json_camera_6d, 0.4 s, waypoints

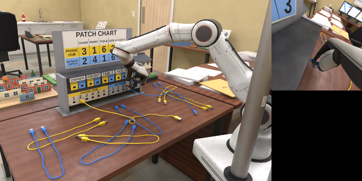R -19 -19 1262, -18 84 51, 79 -19 58, 3, tips 22 46 178, 23 76 178, 9 64 89, -14 62 79, -32 60 72. Base. Camera 508, 2 -93 -36
{"arm": {"position": [-0.019, -0.019, 1.262], "rotation": [-0.584, -0.507, 0.634, 0.793, -0.186, 0.581], "gripper": 0.003, "thumb": [0.022, 0.046, 0.178], "index": [0.023, 0.076, 0.178], "middle": [0.009, 0.064, 0.089], "ring": [-0.014, 0.062, 0.079], "little": [-0.032, 0.060, 0.072]}, "base": [0.000, 0.000, 0.000]}

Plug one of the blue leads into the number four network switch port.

{"arm": {"position": [-0.023, -0.020, 1.266], "rotation": [-0.583, -0.509, 0.633, 0.793, -0.185, 0.581], "gripper": 0.000, "thumb": [0.024, 0.060, 0.175], "index": [0.025, 0.064, 0.174], "middle": [0.009, 0.064, 0.088], "ring": [-0.014, 0.062, 0.079], "little": [-0.031, 0.060, 0.072]}, "base": [0.000, 0.000, 0.000]}
